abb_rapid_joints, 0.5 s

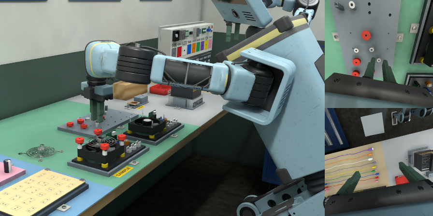R joints 45 126 4 102 128 -96 12, 376 -480 273, 0 0 -100, 0 100 0, 110. L joints 137 42 -107 84 -80 83 -62, 597 278 44, 0 0 -100, -98 21 0, 21. Torso joints 296. Base. Camera -185 1335 470, 43 -86 -28, -89 -46 4
T_ROB_R: MoveAbsJ [45.0,125.9,3.5,102.3,128.1,-96.2,12.1], vmax, fine, tool0;
T_ROB_R: g_MoveTo 110.0;
T_ROB_L: MoveAbsJ [137.1,41.7,-106.6,83.9,-79.5,83.4,-62.2], vmax, fine, tool0;
T_ROB_L: g_MoveTo 21.0;
Set_torso [295.7];
Set_base [0.0,0.0,0.0];

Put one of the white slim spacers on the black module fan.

T_ROB_L: MoveAbsJ [135.6,41.7,-106.9,84.0,-80.5,82.0,-62.6], vmax, fine, tool0;
T_ROB_L: g_MoveTo 0.0;
